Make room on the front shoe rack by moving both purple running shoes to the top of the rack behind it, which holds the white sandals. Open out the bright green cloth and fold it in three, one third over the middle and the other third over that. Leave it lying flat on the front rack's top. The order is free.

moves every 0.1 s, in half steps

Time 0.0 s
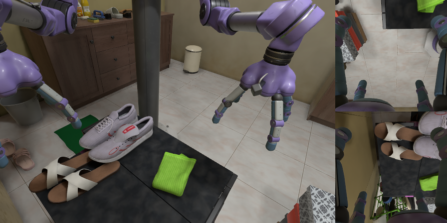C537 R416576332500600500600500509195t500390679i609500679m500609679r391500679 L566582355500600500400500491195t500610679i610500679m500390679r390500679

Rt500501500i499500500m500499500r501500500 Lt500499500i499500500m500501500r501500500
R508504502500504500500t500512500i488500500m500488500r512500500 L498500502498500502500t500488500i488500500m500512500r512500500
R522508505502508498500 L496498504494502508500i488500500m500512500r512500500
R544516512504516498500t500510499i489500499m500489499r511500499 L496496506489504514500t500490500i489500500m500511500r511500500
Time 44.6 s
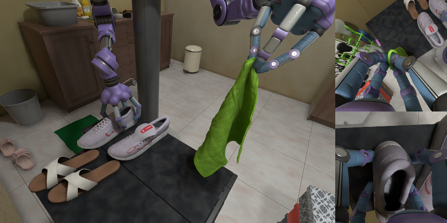C537 R453636412521597490506488401085t500445677i551505677m505550676r436494678 L550536347446579470423469556000t500506680i514494679m502487681r489498682

R500498500i471486489m491478493r522513496
R500490500
R500478500i471485489r522514496
R498456498i471484489
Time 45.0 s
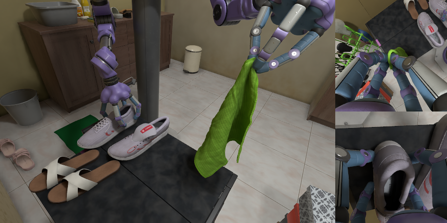C537 R453634412522597490506488401085t500445677i551504677m505550677r436494678 L550536347446579470423469556000t500506680i514494679m502487681r489498682

R498434496i471483489m490479493
R496412494500500498500
R496400492i471482489r522515495
R497398486500500498500i471481488m489479493r522516495
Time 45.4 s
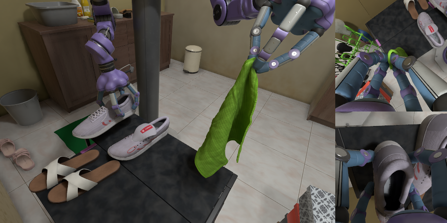C537 R452617411523597490506488401085t500445677i551503677m505549677r436495678 L550536347446579470423469556000t500506680i514494679m502487681r489498682

R501404478500498496500
R514422455500496498500t501519494i471480488
R529444431500492498500
R548468414500488496500
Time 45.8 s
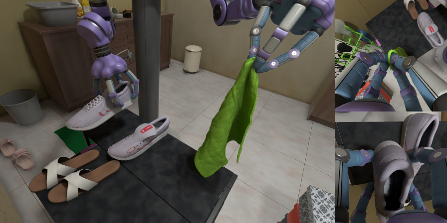C537 R455600402526596491509489401084t500445677i551502677m505549677r436495678 L550536347446579470423469556000t500506680i514494679m502487681r489498682

R556482408500486496500t501519494i472479488m488480493r522517494
R562490407500484494500
R564494409498484494500
R564496411498484494500
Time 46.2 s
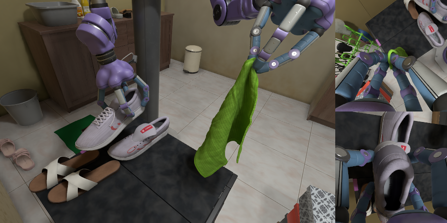C537 R468598382531595496520490403085t500445677i551502677m505549677r436496678 L550536347447579470423469556000t500506680i514494679m502487681r489498682

R566496413498484494500t501519494i473480489m486480493
R566496411498484496500
R566498413496486500500
R564508417492488504500t501519494i472480488m485480493r522517494
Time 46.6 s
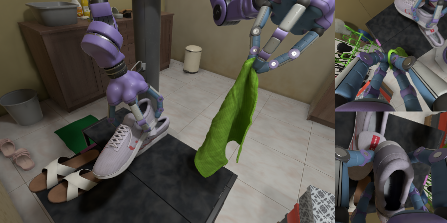C537 R483598363534594501531490405085t500445677i551502677m505549677r436496678 L550536347447579470423469556000t500506680i514494679m502487681r489498682

R557526426490490504500
R549552440490494504500t501519494r522518494
R542574454490496504500t501519494i472480489
R536584464t501519494m484480493
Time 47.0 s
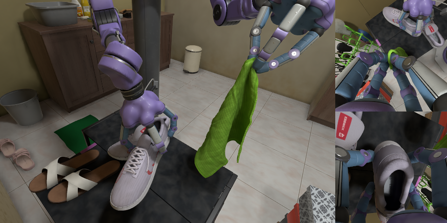C537 R494608350531595499537487408085t500445677i551502677m505549677r436496678 L550536347447579470423469556000t500506680i514494679m502487681r489498682

R532582465492498502500t501519494
R525576471492498502500t501519494
R521568477492498502500t502519494r523518494
R513560485t502519494m483480493
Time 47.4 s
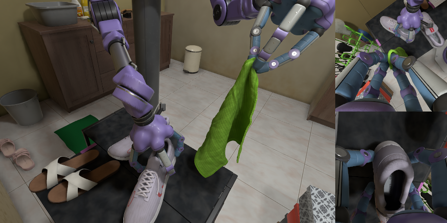C537 R500625344531595497539485409085t500445677i551502677m505549677r436496678 L550536347447579470423469556000t500506680i514494679m502487681r489498682

R504550492t502519494r523519494
R498538498t502519494
R498524500t502519494r523519493
R500512498t502519494m482480493
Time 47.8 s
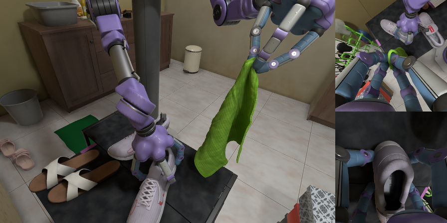C537 R500633343531595496539484409085t500445677i550502677m505549677r436496678 L550536347446579470423469556000t500506680i514494679m502487681r489498682

R500506498t502519494
Rt502519494
Rt502519494r523519493
R500500500498500502500t502519494m481480493
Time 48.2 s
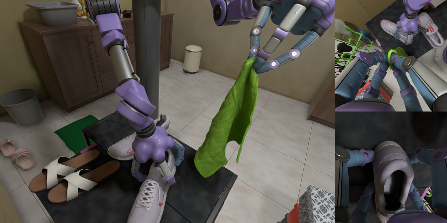C537 R500634343531595496539484409085t500445677i550502677m505550677r436496678 L550536347446579470423469556000t500506680i514494679m502487681r489498682

Rt502519494
Rt502519494
R500502498t501510498i485491496m493489497r513507498
Rt500501500i500500501m501500500r501500500
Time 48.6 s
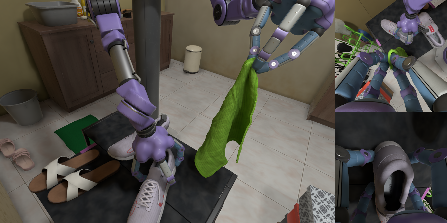C537 R500634343530595496539484409085t500445677i550502677m505550677r436496678 L550536347446579470423469556000t500506680i514494679m502487681r489498682

R500502498t500498500i502500500m500502500r498500500
Rt500496500i503499500m499504500r496501500
R502500500t500490500i514497500m497515500r490503500
R500498500t500478500i526496500m495528500r479505499
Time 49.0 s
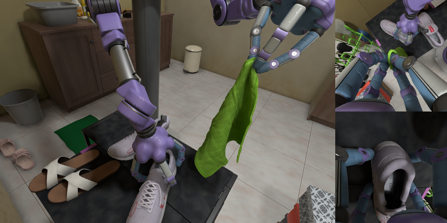C537 R501634343530595495539483410099t500439678i557503678m506557678r430495679 L550536347446579470423469556000t500506680i514494679m502487681r489498682

R502490504502500498500i524497501m494529500r478506500
R505478514504498496500t500490501i513498501m496515501r488504500
R511460528506498496500t500499500i503500500m498502500r502501500
R514444541510496496500t500502500i499500500m500496500r510500500
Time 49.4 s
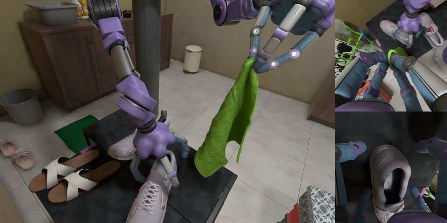C537 R502629346532595498540485409140t500421679i578500679m500581679r413501679 L550536347446579470423469556000t500506680i514494679m502487681r489498682

R516438549514496495500t500508500i493500500m500493500r506499500
R521454561520494495500t500511500i488500500m500487500r513500500
R527480571526492499500t500508500i488500500m500487500r513500500
R529512571530492501500t500510500i488500500m500488500r512500500
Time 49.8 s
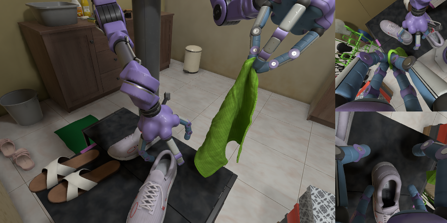C537 R506620359534593512543496410118t500432678i568500679m500569678r427500679 L550536347446579470423469556000t500506680i514494679m502487681r489498682

R527536563528492503500t500511500i488500500m500488500r512500500
R516552543t500511500i488500500m500488500r512500500
R507554516500500504500t500511500i488500500m500488500r512500500
R498552498492502506500t500511500i488500500m500489500r512500500
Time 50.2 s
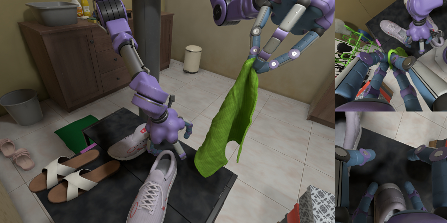C537 R510629368531592523546507411091t500445678i554500679m500555679r441500679 L550536347446579470423469556000t500506680i514494679m502487681r489498682

R497542488488502505500t500511500i488500500m500489500r512500500
R493526478486502507500t500511500i488500500m500489500r512500500
R491514470483502511500t500511500i488500500m500489500r512500500
R490506464483502511500t500510500i495500500m500489500r512500500
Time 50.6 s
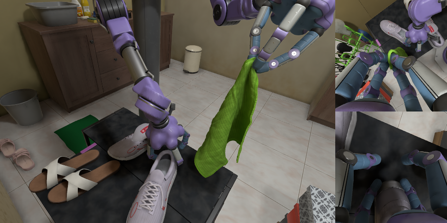C537 R508636364526596513544501410064t500459678i540500679m500542679r455500679 L550536347446579470423469556000t500506680i514494679m502487681r489498682

R486504459481502511500t500504500i495500500m500496500r510500500
R480502447478504509500t500503500m498496500r505502500
R481502441474504507500t500501500i497500499m497497499r503503499
R479500439472502507500t500506498i491500497m498490497r508502497
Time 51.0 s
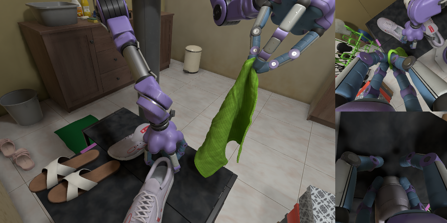C537 R505637353519598498543490410053t500465678i535500679m502537679r463498679 L550536347446579470423469556000t500506680i514494679m502487681r489498682

R479498439472502509500t500510496i485500494m498484494r514502494
R479496439470504509500t500509496m498485494r513502494
R479496441470504509500t500495502i506500502m498504502r496503502
R480496447476502505500t500492504i511500505m497511505r490504505
